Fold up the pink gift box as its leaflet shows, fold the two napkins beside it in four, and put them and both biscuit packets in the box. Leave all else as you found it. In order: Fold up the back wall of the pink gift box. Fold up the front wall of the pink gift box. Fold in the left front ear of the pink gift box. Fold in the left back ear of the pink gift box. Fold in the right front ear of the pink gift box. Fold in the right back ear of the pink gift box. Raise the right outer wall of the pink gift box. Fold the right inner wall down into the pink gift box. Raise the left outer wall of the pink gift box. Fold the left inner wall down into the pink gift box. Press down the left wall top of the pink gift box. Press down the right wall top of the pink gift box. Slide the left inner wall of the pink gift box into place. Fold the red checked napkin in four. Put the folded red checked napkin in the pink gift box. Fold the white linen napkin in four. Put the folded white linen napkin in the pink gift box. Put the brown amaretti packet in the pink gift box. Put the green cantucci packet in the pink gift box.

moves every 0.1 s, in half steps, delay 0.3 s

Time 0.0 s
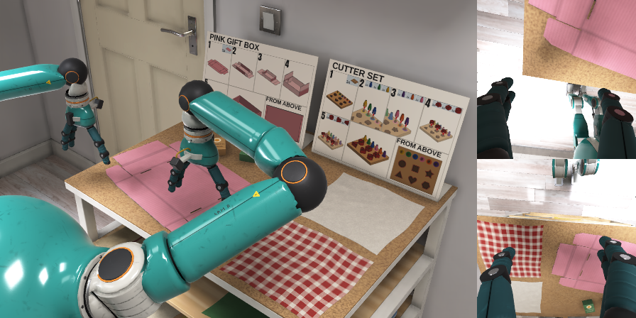C532 R480673493500600500415500553126t500425646i512574647m488574647e527628437 L396691569501600501584500446126t500575645i512426647m488426647e325646547

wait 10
B502502500
B507507500
B514513500
B521520500
B527525500
B531529500
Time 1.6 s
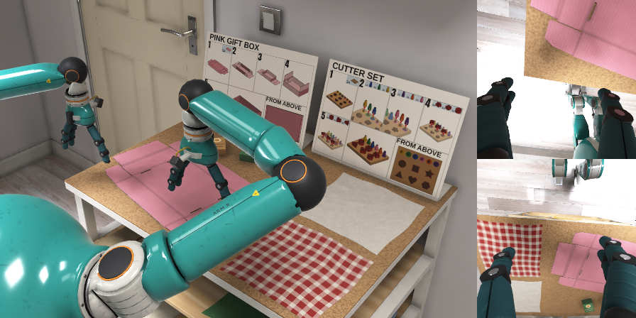C532 R479673495500600501415500553126t500425646i512574647m488574647e526628438 L395691571501600501584500446126t500575645i512426647m488426647e324646549

B534532499
B536534499
B537534500
B536533500
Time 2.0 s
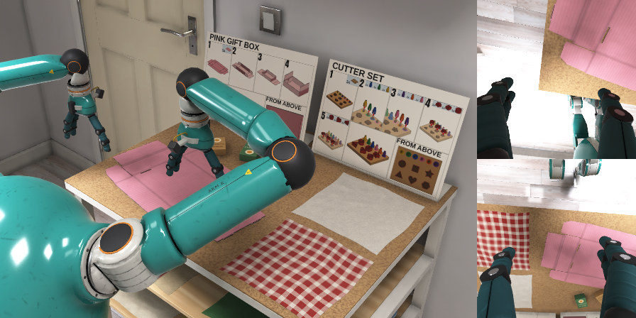C532 R476673512500600501415500553126t500425646i512574647m488574647e524628453 L392691588501600501584500446126t500575645i512426647m488426647e321646564

B532530500
B528526500
B523522500
B517517500
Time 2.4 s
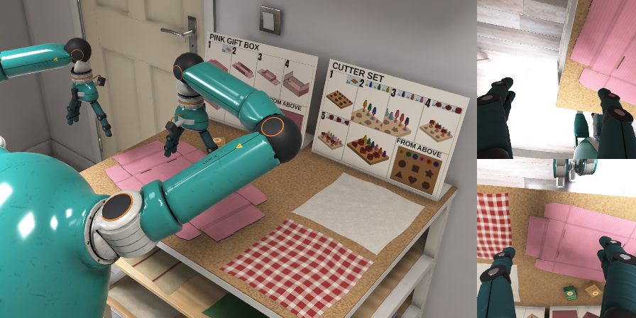C532 R472674534501600500416500554126t500425646i512574647m488574647e520628474 L389691609501600500584500446126t500575645i512426647m488426647e318646585

B511510500
hold
hold
hold
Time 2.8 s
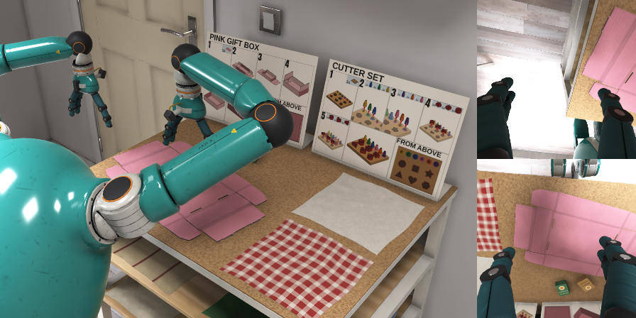C532 R470674547501600500416500554126t500425646i512574647m488574647e517628488 L386692622501600500584500446126t500575645i512426647m488426647e315646599

hold
hold
hold
hold
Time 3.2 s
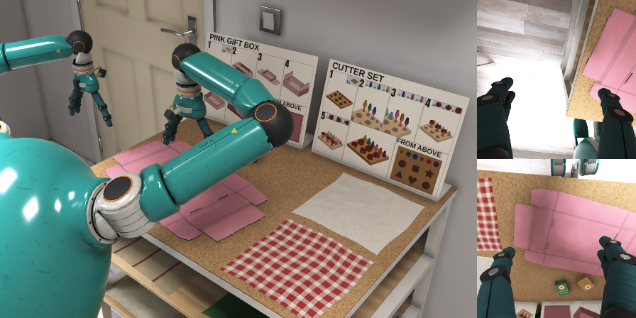C532 R470673546500600501416500554126t500425646i512574647m488574647e517628490 L386691622501600501584500446126t500575645i512426647m488426647e315646601

hold
Rt500501500i500499500m500499500 L502500500t500499500i500501500m500501500
R496506499500496500500t500503501i500498501m500498501 L515500501
R492510500500490498500t500507503i500495502m500495502 L527500503t500499500
R490512500500486498500t500502501i500498501m500498501 L535500501t500496501i500503501m500503501
R489514498500486498500t500508502i500494502m500494502 L535502501t500498500i500502500m500502500
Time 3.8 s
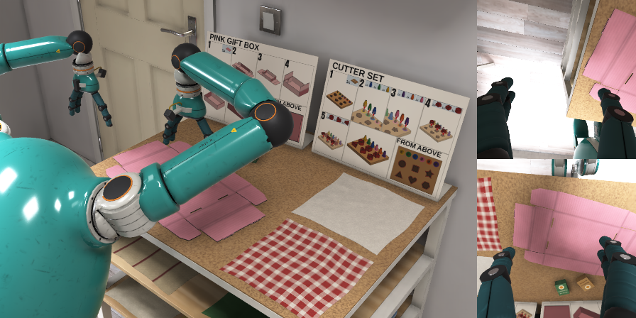C532 R470673547501600500416500554126t500425646i512573647m488573647e517628490 L386691622501600501584500446126t500575645i512426647m488426647e315646601

R489516498500486498500t500500498i500498499m500498499 L537502501t500495501i500504501m500504501
R487516498502484498500t500500498 L541502500t500498499i500502499m500502499
R485518499502482498500t500499498i500500498m500500498 L544502497t500497501i500502501m500502501
R483520497500482498500t500502499i500498499m500498499 L546504497t500490502i500507502m500507502
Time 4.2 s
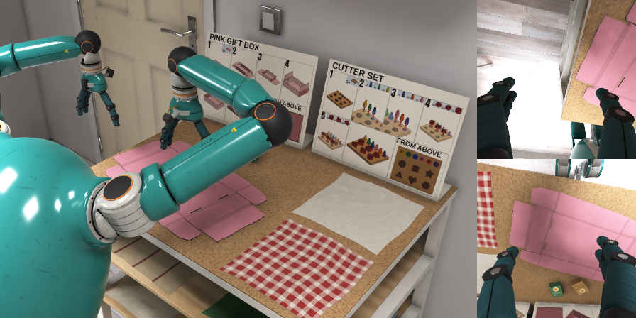C532 R468676546502600500411502546122t500431648i512570648m488570648e517629491 L393691623501600500584500446126t500572646i512429647m488429647e321647604

R483520497500480498500t500504499i500497499m500497499 L548504495t500499500i500501500m500501500
R483522497500478498500t500504500i500496500m500496500 L552504494t500494501i500506501m500506501
R481526496500476498500t500503500i500496500m500496500 L553506491t500503498i500498498m500498498
R479526496501474496500t500507500i500496500m500496500 L555508487t500501499i500499499m500499499
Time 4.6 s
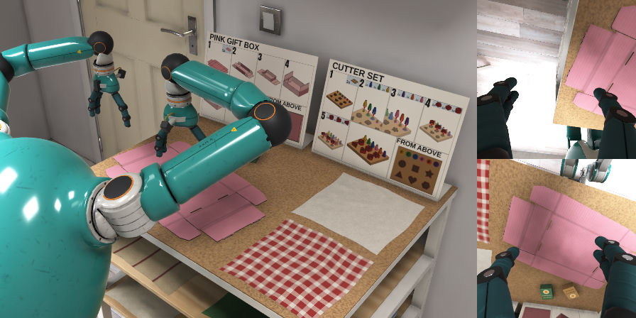C532 R465680546504600501406503534117t500432646i512567647m488567647e516630494 L402692622501600500584500446118t500567647i512432648m488432648e330648607

R477528496501472496500t500508500i500496500m500496500 L556508485t500491501i500506501m500506501
R475530497499472496500t500505500i500492500m500492500e494504520 L556508483t500497499i500503499m500503499e549498502
R477530496499472496500t500505500i500499500m500499500 L555510481t500498499
R475530497502470498500t500504501i500494501m500494501 L553512477t500501499i500501499m500501499
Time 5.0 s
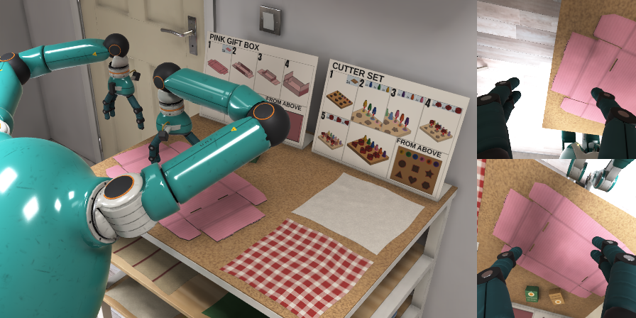C532 R461685545506600502402506517107t500438646i512562647m488562647e516632497 L414693620500600500584500446114t500565646i512434647m488434647e341649609

R475532495502468498500t500498500i500497500m500497500 L552514475t500499499i500504499m500504499
R475530495501470496500t500505500i500489500m500489500 L550514474t500498500
R477530496499470496500t500508499i500490499m500490499 L547512472500504500500t500497500i500505500m500505500
R477530496499472496500t500510499i500489497m500489497 L543514471500506500500t500497500i500506500m500506500
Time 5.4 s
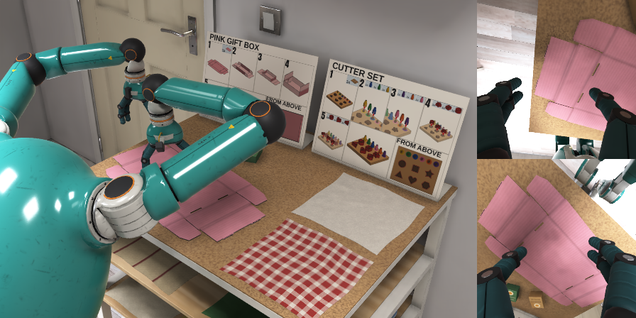C532 R456692544508600503400508495095t500445646i512557647m488557647e514634502 L426695616500600500584500446106t500561646i512438647m488438647e352650609

R477530496501472496500t500507498i500492495m500492495 L539518470500510500500i500506500m500506500
R479528496501474496500t500506497i500494494m500494494 L532520467500514500500t500494500i500505500m500505500
R481524496500476498500t500506494i500495493m500495493 L526524464500516500500t500497500i500504500m500504500
R481522498500476498500t500506492i500496493m500496493 L522526465500516500500t500497500i500505500m500505500
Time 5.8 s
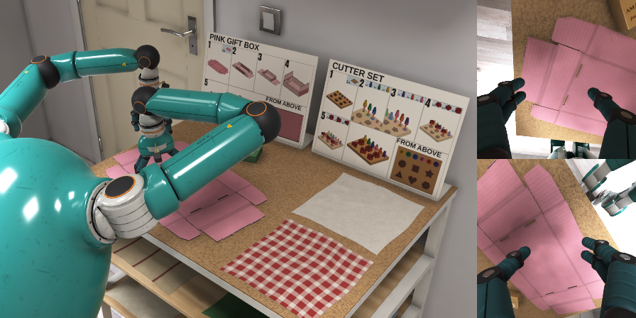C532 R450699544510599506405512472077t500452645i512545646m488545646e512637508 L437698610500600500583500444097t500558646i512444646m488444646e362651608

R483522497500478498500t500505493i500496493m500496493e489502516 L518526466500512500500t500498500
R483522497500480498500t500504495i500496493m500496493e491504516 L516526466500512498500t500497500i500504500m500504500
R485518497502482498500t500502497i500496495m500496495 L512522467500512498500t500496500
R487516496502484498500t500502496i500496497m500496497 L510522469500510500500t500496500i500503500m500503500
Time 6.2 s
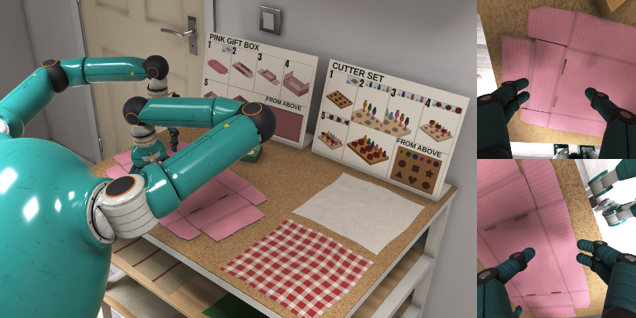C532 R446704543512599508412514455060t500460640i512537638m488537638e509640513 L443703603500600500576500435087t500554646i512450646m488450646e368654607

R489514498500486498500t500502496i500497499m500497499 L509520472500508500500t500496500
R489514498500488498500t500503496i500496500m500496500 L507520474500508500500t500496500i500503500m500503500
R490514500500488498500t500504498 L507518476500508500500t500496500
R490512500500488498500t500504499 L506516478498506500500t500497500
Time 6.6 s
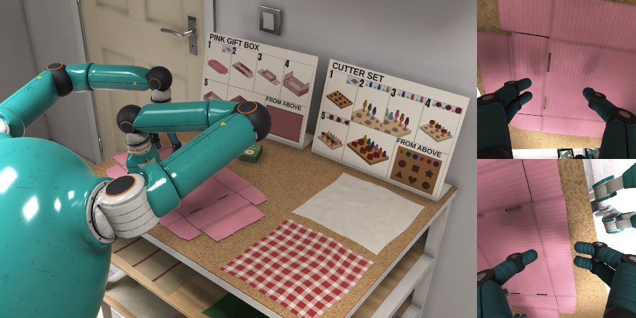C532 R443708542512599510419516443051t500464633i512532631m488532631e507641516 L446708596500600500571500429079t500550646i512454646m488454646e372656607

R494506499t500504500 L504510487498504500500t500496500i500505500m500505500
Rt500503499i500497499m500497499 L501504496500502500500t500491499i500509500m500509500
R500500500t500501500i500500499m500500499 Lt500499500i500499500m500499500
Ri500501500m500501500 Lt500502500i500497500m500497500
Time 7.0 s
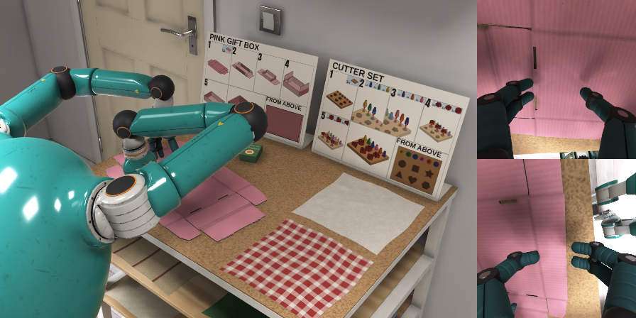C532 R441711542513599511425517436043t500468630i512528631m488528631e505643519 L447712590500600500567500425072t500546646i512456646m488456646e374658606

hold
L500500500
L500506500
L500512500
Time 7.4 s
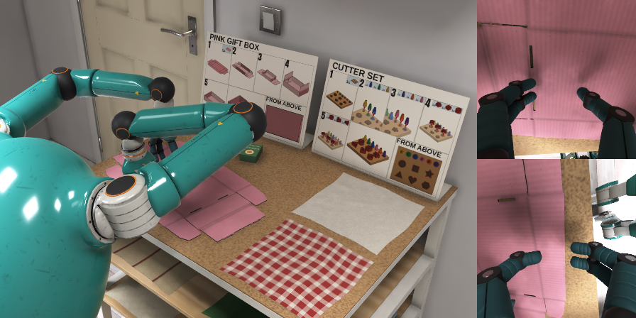C532 R440712542513599511426517435040t500471629i512527630m488527630e505643520 L447713590500600500566500425066t500542645i512459646m488459646e374659606

L500516500
L500518500
L500518500
L500514498
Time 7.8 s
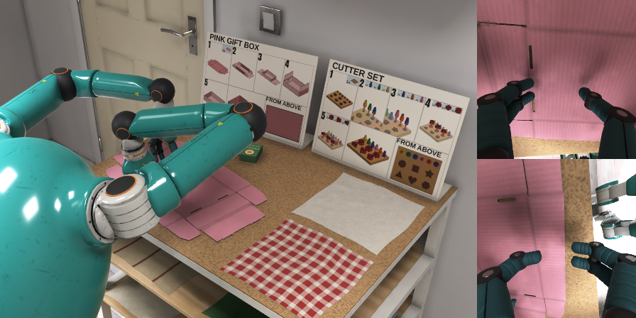C532 R440712542513599511426517435040t500471629i512528631m488528631e505643520 L448714590500600500566500425069t500544645i512458646m488458646e374659606

L500510500
L500510500
hold
L498508500
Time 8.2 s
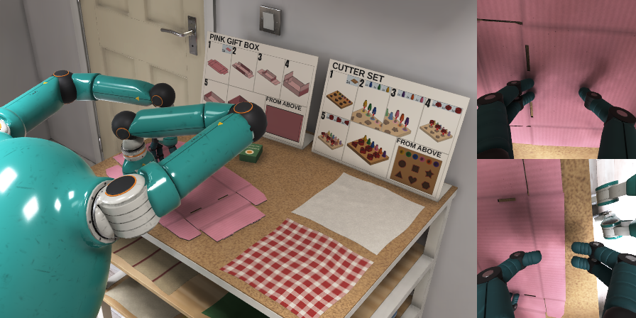C532 R440712542513599511426517435040t500471629i512528631m488528631e505643520 L448718590500600500566500425070t500544645i512457646m488458646e374661606

Li500500501
Lm500499501
Li500499501
hold
L500506500
hold
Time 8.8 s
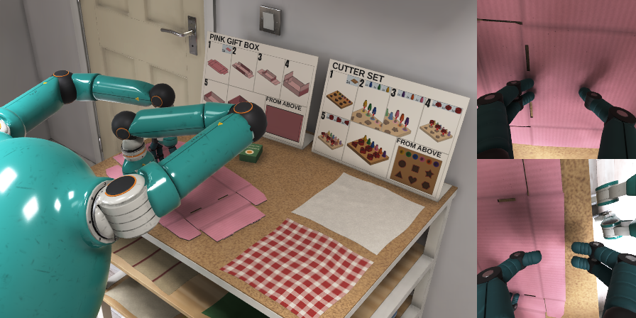C532 R440712542513599511426517435040t500471629i512528631m488528631e505643520 L448718590500600501566500425070t500544645i512457646m488457646e374661606

L498508500
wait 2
R500506502500500502500
R502510502498500502500
R502516502496500503500
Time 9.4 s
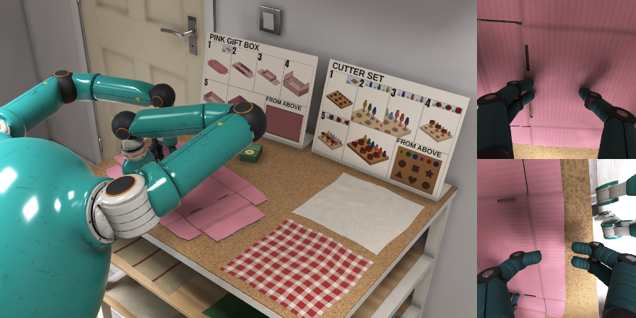C532 R440711542513599511426517435040t500471629i512528631m488528631e505643520 L448718590500600501566501425070t500544645i512457647m488457647e374661606

R502520502497500505500
R503522504497500505500
R505520503497500505500
R502518502497500505500
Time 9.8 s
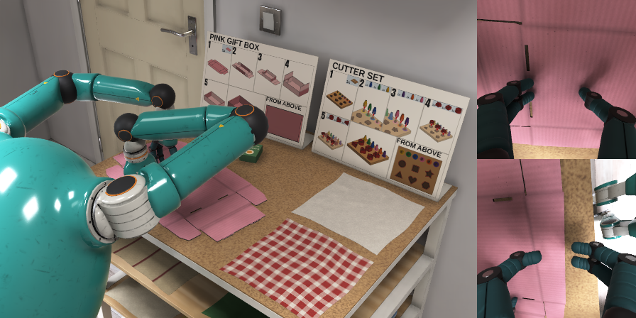C532 R441714542511599509425515435040t500471629i512528631m488528631e506645519 L448718590500600501566501425070t500544645i512457647m488457647e374661606

R502514502
R502506502498500500500
hold
R500500500
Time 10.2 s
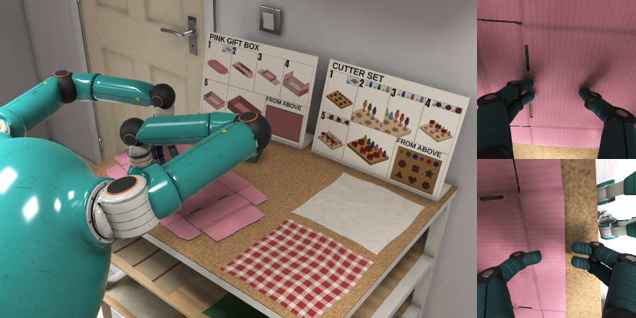C532 R441718543508599507425510435040t500471629i512528631m488528631e508649518 L448718590500600501566501425070t500544645i512457647m488457647e374661606

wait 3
R500502502 Lm500499500
R500504502
hold
R500502500
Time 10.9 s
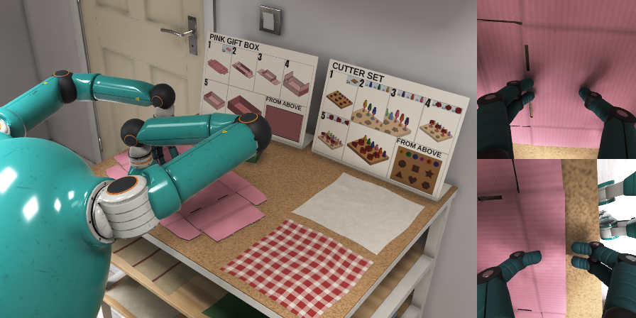C532 R441719543508599506425510435040t500471629i512528631m488528631e508649518 L448718590500600501566501425070t500544645i512457647m488457647e374661606

R500502500
R500504500
hold
R500502502
R500502502
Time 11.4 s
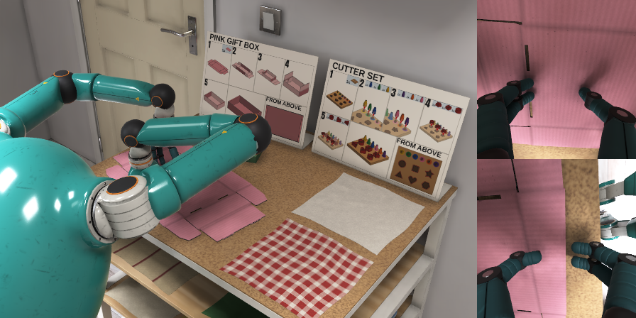C532 R441719543508599506425510435040t500471629i512528631m488528631e508650518 L448718590500600501566501425070t500544645i512457647m488457647e374661606

R500504500
hold
R500502500
R500502502
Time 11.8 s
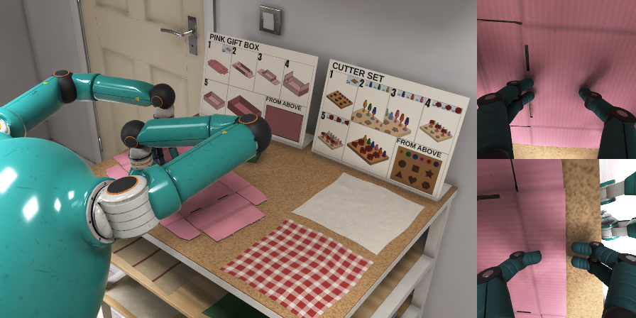C532 R441720543508599506425510435040t500471629i512528631m488528631e508650519 L448718590500600501566501425070t500544645i512457647m488457647e374661606

R500504502
hold
hold
hold
hold
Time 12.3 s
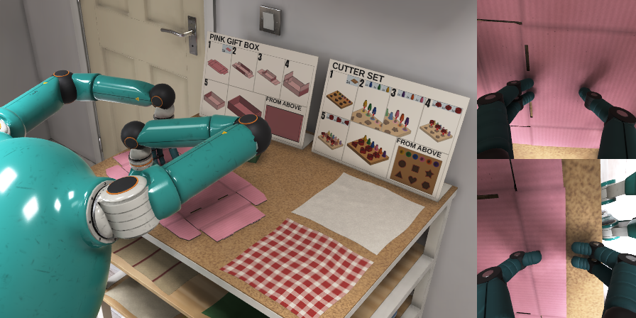C532 R441721543508599506425510435040t500471629i512528631m488528631e508651519 L448718590500600501566501425070t500544645i512457647m488457647e374661606

R500502500 Li500499500
hold
R500504500
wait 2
R500502502
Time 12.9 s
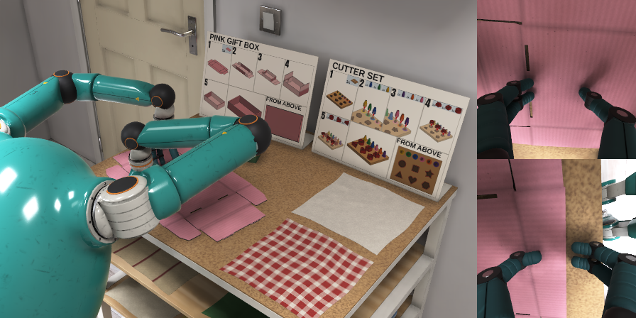C532 R441721543508599507425510435040t500471629i512528631m488528631e508651519 L448718590500600501566501425070t500544645i512457646m488457646e374661606

hold
R502504500
hold
R500502502
R500502502
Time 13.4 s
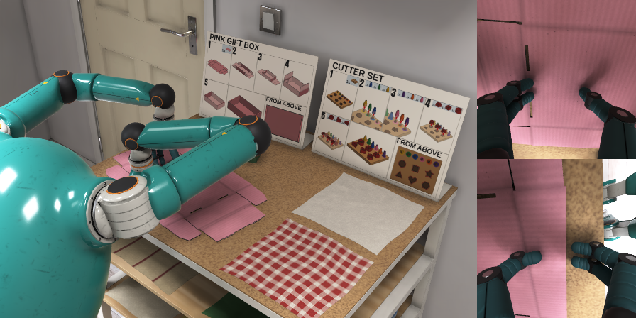C532 R441722543508599506425510435040t500471629i512528631m488528631e508651519 L448718590500600501566501425070t500544645i512457646m488457646e374661606

hold
Li500499501
hold
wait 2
R500502500
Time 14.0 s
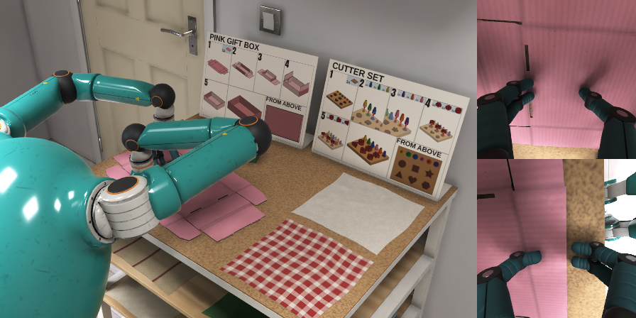C532 R442722543508599506425510435040t500471629i512528631m488528631e508652519 L448718590500600501566501425070t500544645i512457647m488457646e374661606

hold
R500504502
hold
R503502504
hold
R505502505 Lm500499501
R505502505
R505502505m500499501
R505502505i500499501
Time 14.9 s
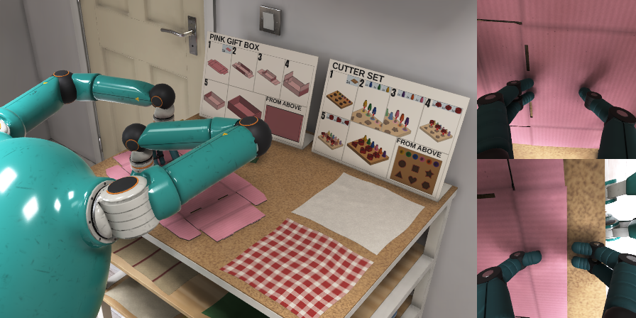C532 R442722543507600506425510435041t500471629i512528630m488528630e508652519 L448718590500600501566501425070t500544645i512457647m488457647e374661606

R505502505 Li500499500m500499500
R507502507
Ri500499500m500498500
R505502505
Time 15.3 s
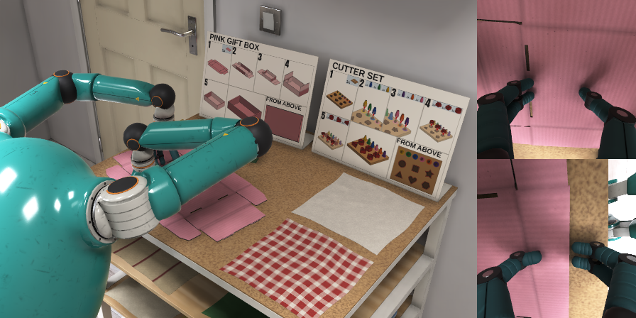C532 R442722544507600506425510435041t500471629i512529631m488529631e509652518 L448718590500600501566501425070t500544645i512457647m488457647e375661606

R505502505
R505502505
R507502505i500498500m500498500
R505502505
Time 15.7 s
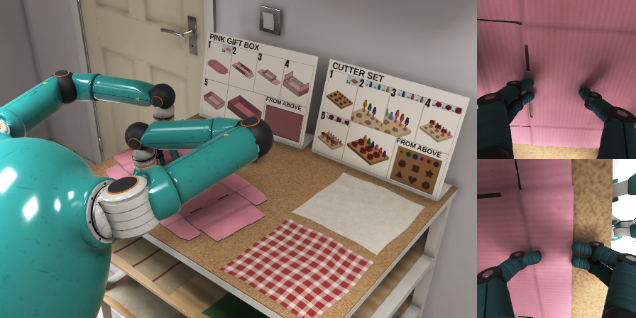C532 R443722544507600506425510435041t500471629i512529631m488528631e509652518 L448718590500600501566501425070t500544645i512457647m488457647e374661606

Rm500497500
Ri500497499
hold
Lm500501500
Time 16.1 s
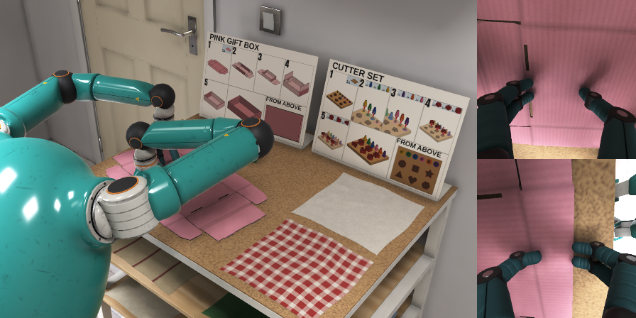C532 R444722545507600506425510434041t500470629i512529631m488529631e509652517 L448718590500600501566501425071t500544645i512456647m488456647e374661606

R503502505
R503500505m500497499
R505496505m500496499
R505494505 Li500501500
R503494504
R501494504
R503494504
R503494504i500499500m500498499
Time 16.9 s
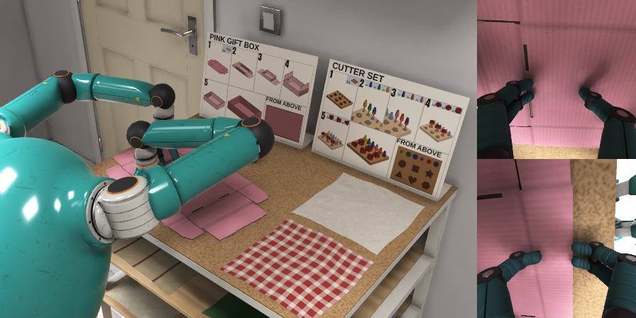C532 R444721545508600506425510434041t500470629i512528631m488528631e510651517 L448718590500600501566501425071t500544645i512456646m488457646e374661606

R500494502i500501500m500501500
R500494502m500502500
R502494502m500502501
R502494502
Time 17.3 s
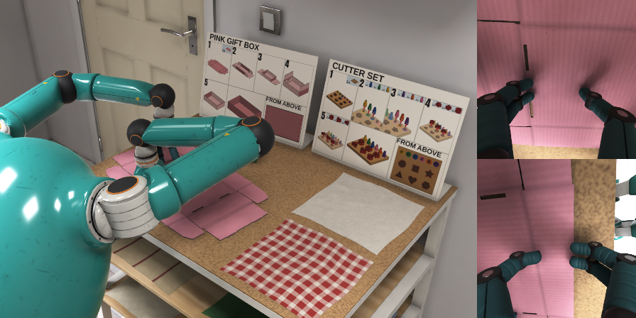C532 R445720546508599506425510435038t500470630i512526630m488526630e510651517 L448718590500600501566501425071t500544645i512457646m488457646e374661606

R500496500
R500498500
Lm500500501
Lt500499500i500502501
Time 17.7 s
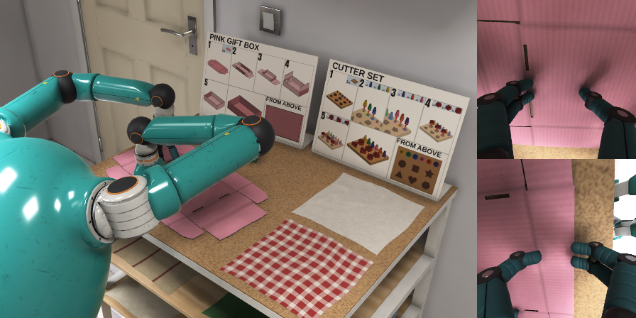C532 R445719546508599506425510435040t500471630i512527630m488527631e510650516 L448718590500600501566501425071t500544645i512457646m488457646e374661606

hold
L500510500
L500514500500500502500
L500516500
L498518500500500502500t500501500
L498520500503500504500m500501500
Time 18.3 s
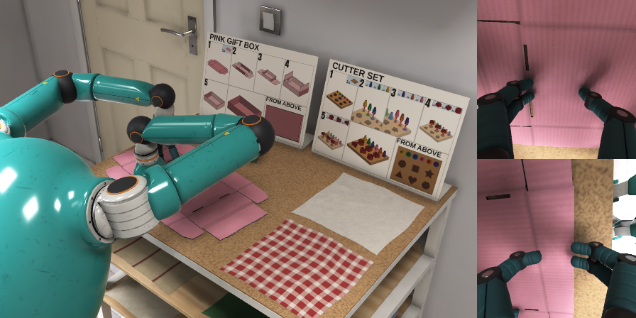C532 R445718546508599506425510435040t500471630i512527630m488528631e510650516 L448718590500600501566501425070t500544645i512457647m488457647e375661606

Lt500501501i500503500
hold
hold
Lt500502501
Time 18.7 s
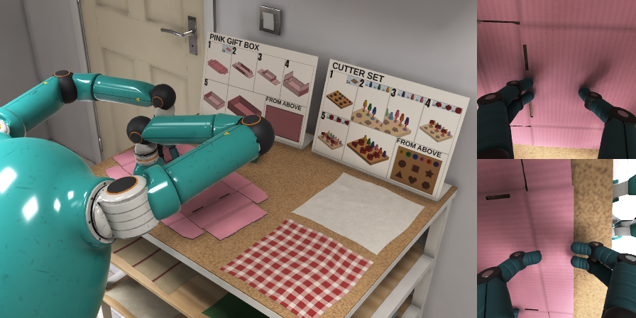C532 R445718546508599506425510435040t500471630i512527630m488528631e510650516 L448718590499600502566502425070t500543645i512456647m488456647e375661606

hold
Lt500502501i500502499m500502499
hold
hold
Lt500503502m500499501
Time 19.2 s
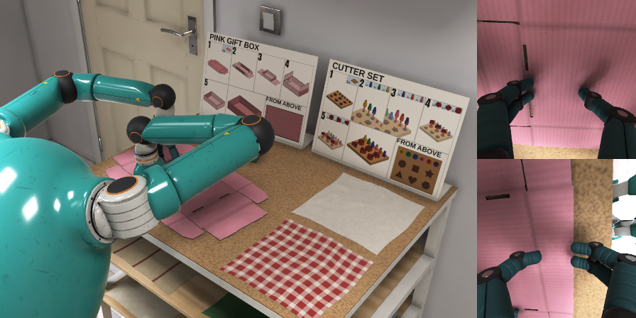C532 R445718546508599506425510435040t500471630i512527630m488528631e510650516 L448718590500600502566502425070t500543645i512457647m488457647e375661606

Li500502500m500499500
R500500500502500500500
R500498500504500497500 Li500499500m500499500
R498498500507500493500
R494498501508500490500 Lt500504500
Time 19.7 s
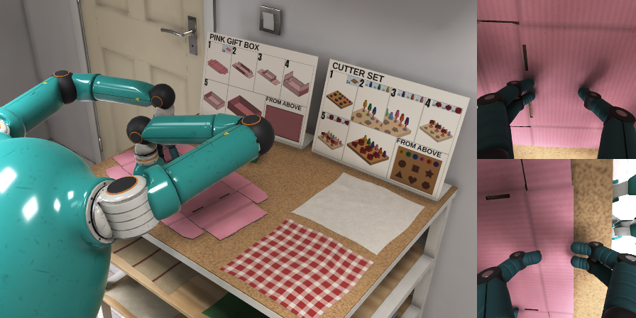C532 R445718546508599506425510435040t500471630i512527630m488528631e510650516 L448718590500600501566501425068t500543646i512458646m488458647e375661606

R488498502510498488500
R487498505511500485500 Lt500505500
R483498507511500485500
R482500510511500485500
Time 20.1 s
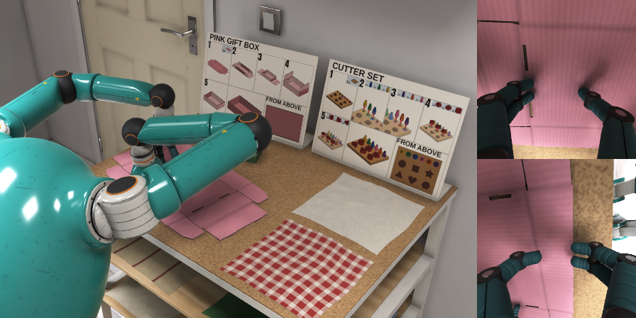C532 R444718545512599511426517435040t500471630i512527630m488528631e508649518 L448718590500600501566500425069t500543646i512458646m488457646e374661606

R482502510512500487500 L498520500
R484502511510500490500
R486506513
R489514515502500498500 Lt500505501
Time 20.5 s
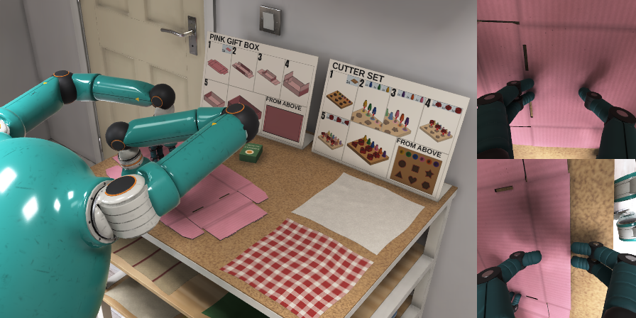C532 R440717547523595520428530437040t500471630i512527630m488528631e500647526 L448718590500600501566501425069t500543645i512458646m488458646e375661606

R492514512 Lm500499500
hold
hold
R502502500 Lm500498501
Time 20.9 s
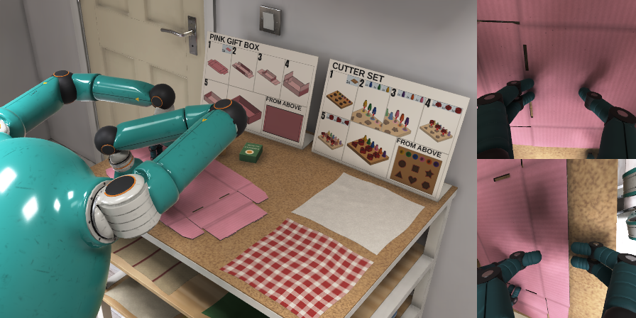C532 R437719550528593524430537439040t500471630i512527630m488528631e494647531 L448718590500600501566501425069t500544645i512458646m488458646e375661606

hold
hold
hold
R502502502 Lm500497500
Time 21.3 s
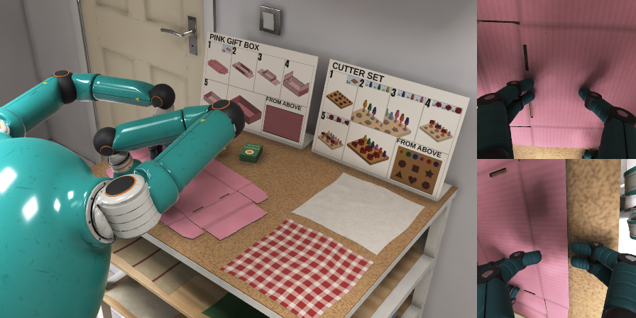C532 R437720550528593524430537439040t500471630i512527630m488528631e493648531 L448718590500600501566501425069t500544645i512458646m488458646e375661606

R502504502
hold
R500502502 Lt500506501
R500502502
R502504502
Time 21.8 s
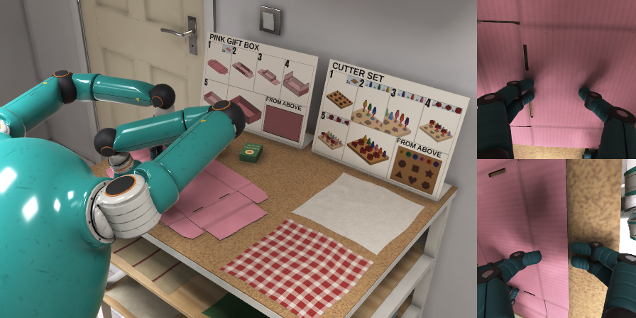C532 R437720550528593524430537439040t500471630i512527630m488528631e493648531 L448718590500600501566501425070t500544645i512458646m488457647e375661606

hold
Rm500501500
Ri500501501
hold
Rm500501500
Lm500499500
Rm500501500
hold
L498520500501500504500
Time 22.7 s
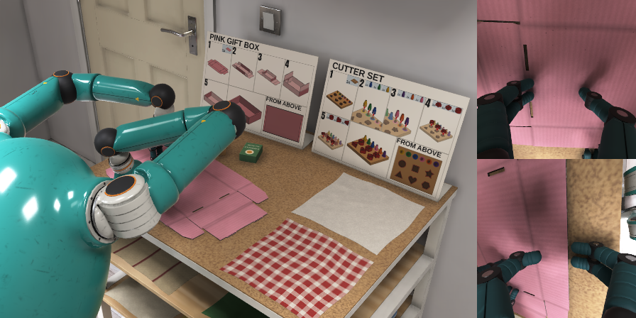C532 R437720550527593524430536439040t500470629i512528631m488528630e494648531 L448718590500600501566501425070t500544645i512458646m488456647e375661606

hold
Lm500499501
Ri500501500 Li500499501
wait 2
Rm500501500
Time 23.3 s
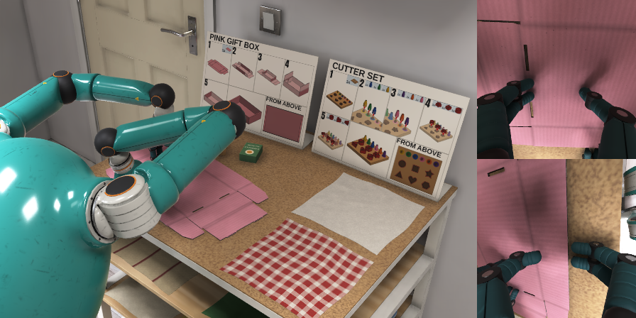C532 R437720550527593524430536439040t500470629i512528631m488528630e494648531 L447718590500600501566500425070t500545646i512458646m488457646e374661606

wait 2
R503504504
R505504505m500501501
Rm500501501
R507504505
R507504507
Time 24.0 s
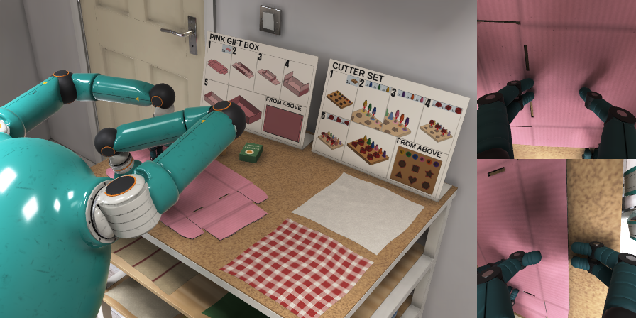C532 R437720550527593524430536439041t500470629i512528630m488528630e494648531 L447718590500600501566501425071t500544646i512457647m488457647e374661606

R508504509i500499501 Lt500504500m500499500
R510504508m500499501
hold
R507504507i500499500m500498501
